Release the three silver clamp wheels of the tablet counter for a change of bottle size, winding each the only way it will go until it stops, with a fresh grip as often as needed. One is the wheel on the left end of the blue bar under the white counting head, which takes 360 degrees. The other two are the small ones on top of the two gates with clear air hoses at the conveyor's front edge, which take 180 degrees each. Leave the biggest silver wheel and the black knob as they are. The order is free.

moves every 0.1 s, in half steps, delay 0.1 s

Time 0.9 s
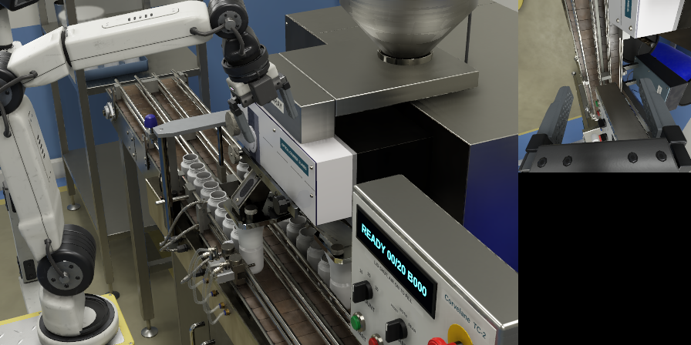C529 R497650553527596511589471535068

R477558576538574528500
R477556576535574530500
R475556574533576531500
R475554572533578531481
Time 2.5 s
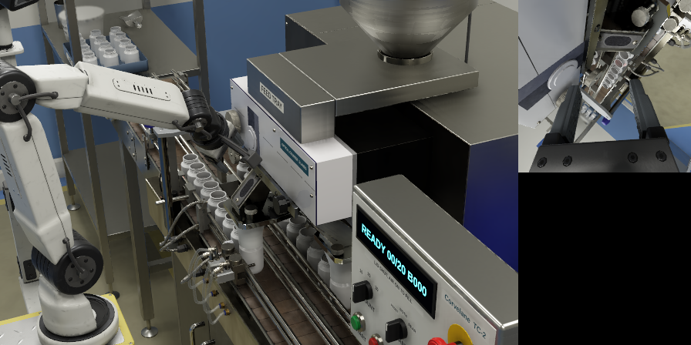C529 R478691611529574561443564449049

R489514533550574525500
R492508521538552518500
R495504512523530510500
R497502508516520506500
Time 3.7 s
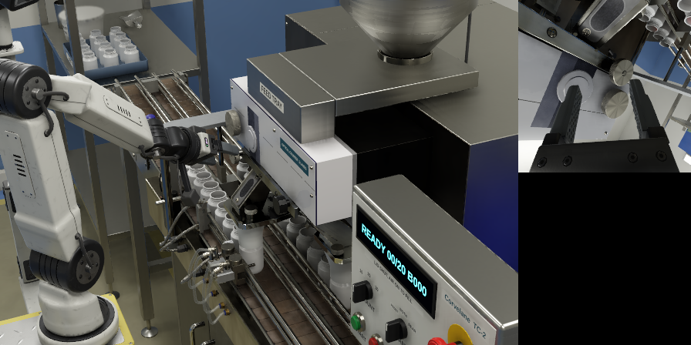C529 R474696620561550562421549537049

R490508523556552507500
R488508521562552504500
R486506519564548498500
R486502519565542490500
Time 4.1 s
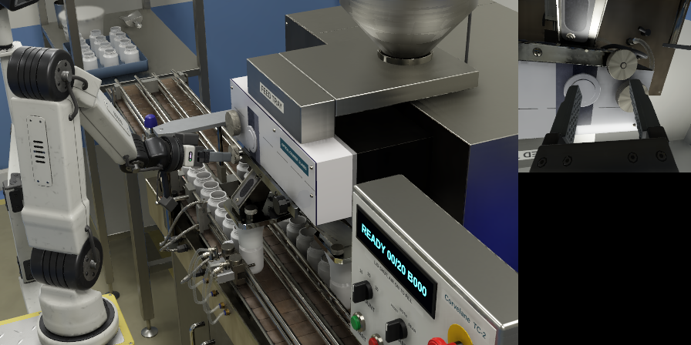C529 R472698624580529552442521579049

R487500515560532486500
R489500509548522485500
R493500505531514487500
R496500502515506493500
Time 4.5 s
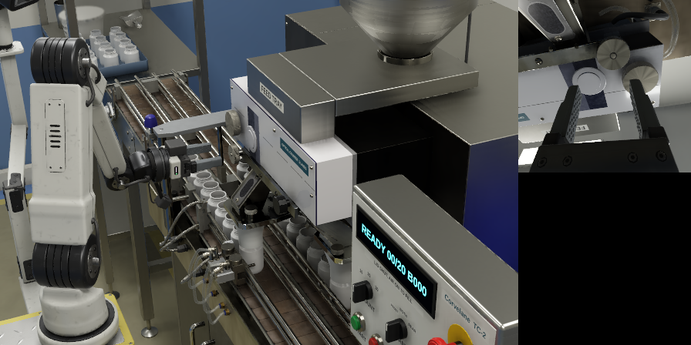C529 R469698627592503540460492591049

hold
R500500500
hold
R507506507498500500500
R518518520496500500500
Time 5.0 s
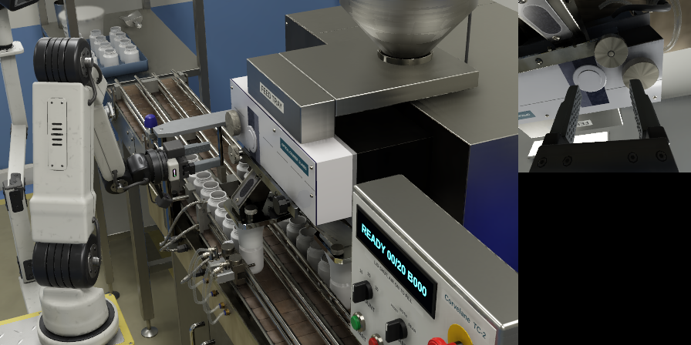C529 R469698627592500539462489592049

R527524529496500498500
R529518529
R530510521498500500500
R527504515
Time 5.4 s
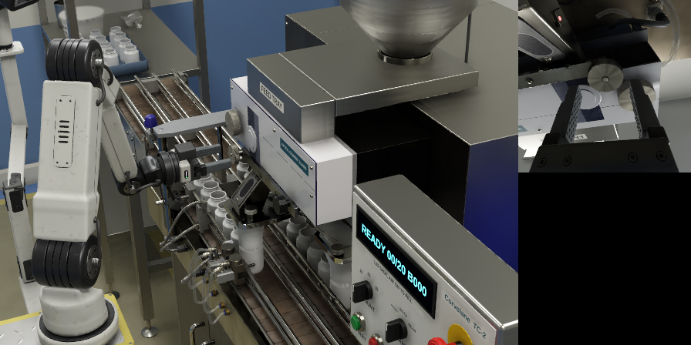C529 R474702633592500538462491592049

R521500510
R513500507
R508500503500500500460
R504500500500500500460
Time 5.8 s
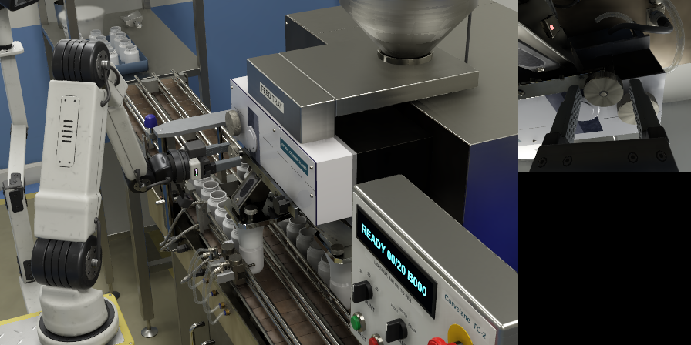C529 R478702635592500538462492592049

R502500500500500500460
R500500500
hold
R500500500500500500460
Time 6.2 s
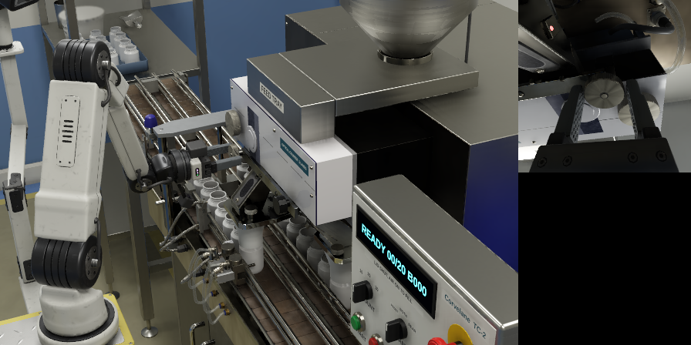C529 R479702635592500538462492592039

R498500500500500500490
R498500500500500500490
R498500500485500492490
R498500500448500479500
R498500500419500466500
R498500500409500463500
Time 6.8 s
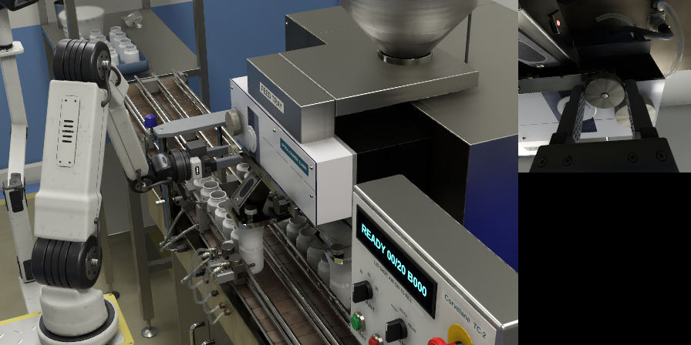C529 R479702635592500538462509592040

R498500500407500461500
R498500502407500461500
R498500502407500461500
R498500502407500461500
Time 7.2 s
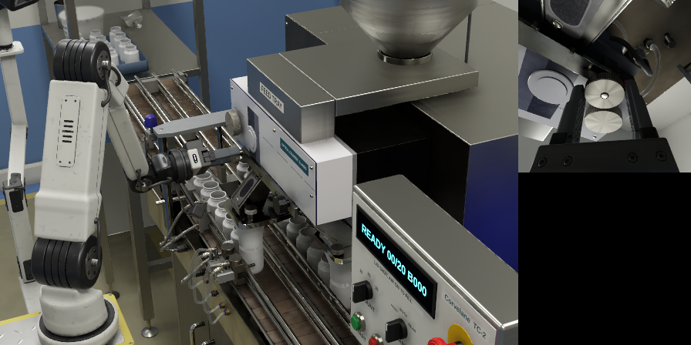C529 R479702635592500538473572564040

R498500502407500461500
R498500502407500461500
R498500502407500461500
R498500502407500461500
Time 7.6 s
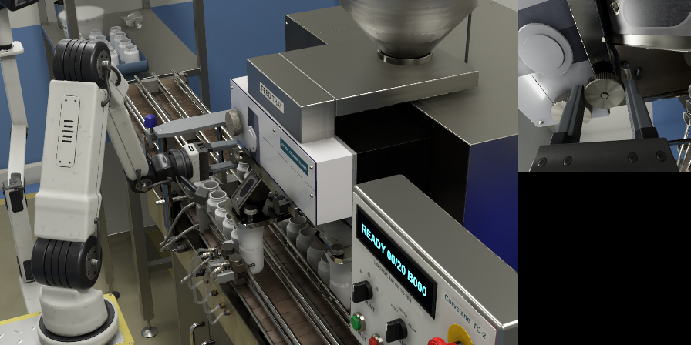C529 R479702635592500538498600503040

R498500502407500461500
R498500502405500461500
R498500502405500461500
R498500502407500461500
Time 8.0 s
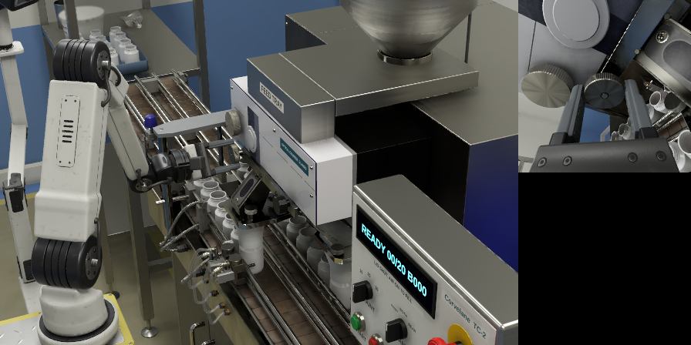C529 R479702635592500538524577441040

R498500502407500461500
R498500502407500461500
R498500500407500461500
R498500500407500461500
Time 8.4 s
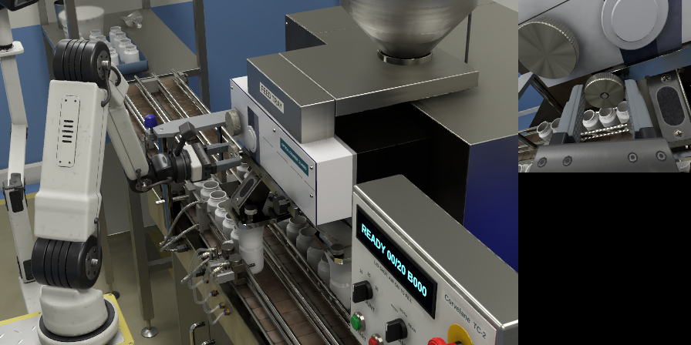C529 R479702635592500538538515409040

R498500500407500461500
R498500500407500461500
R498500500407500461500
R498500500407500461500
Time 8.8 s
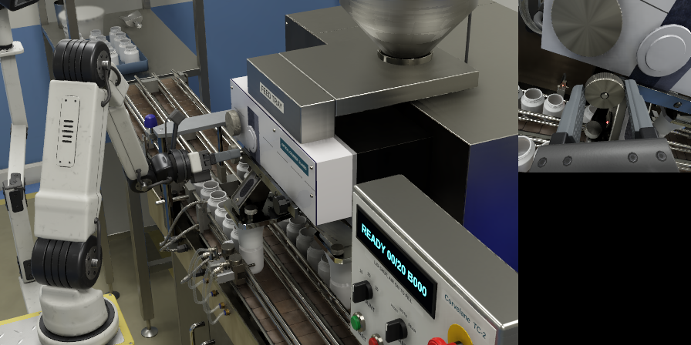C529 R479702635592500538532445423040

R498500500407500461500
R498500500407500461500
R498500500407500461500
R498500500407500461500
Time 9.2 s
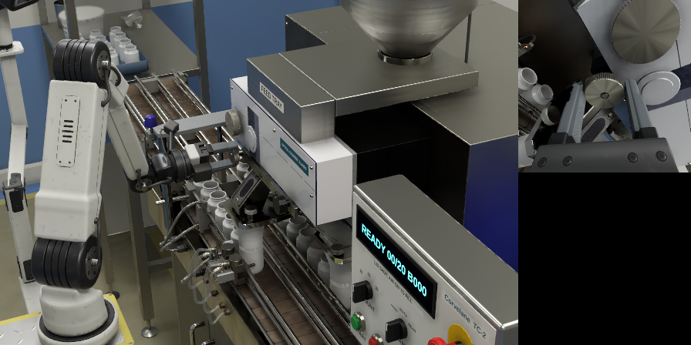C529 R479702635592500538510403477040

R498500500407500461500
R498500500407500461500
R498500500419500466500
R498500500440500474500
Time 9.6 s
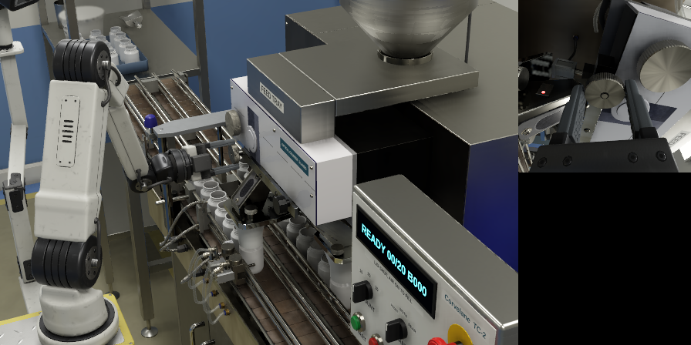C529 R479702635592500538483411542040

R498500500463500484510
hold
R500500500496500498500
hold
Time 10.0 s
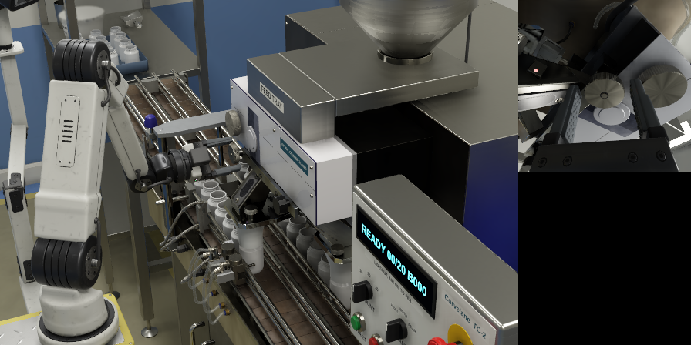C529 R478702635592500538473430566050

R500500500519500508500
R500500500556500523500
R500500500581500534500
R500500500591500537500
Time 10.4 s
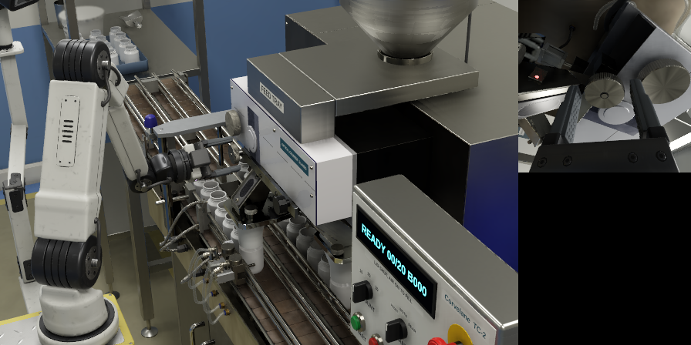C529 R478702635592500538478418553050

R500500500589500537500
R500500500573500531500
R500500500552500521460
R500500500527500511460
